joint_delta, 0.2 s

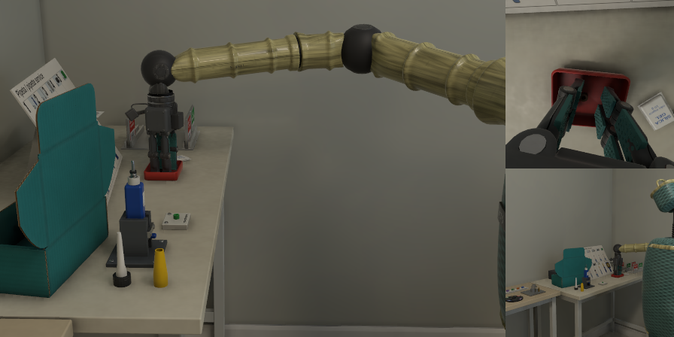R joints 101 51 74 74 99 85 -155, 877 -469 26, 0 0 -100, -6 -100 0, 29. Torso joints 516. Camera 437 925 485, 15 -94 -31, -99 -16 1

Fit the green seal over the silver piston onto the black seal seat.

R515500516508500527510500
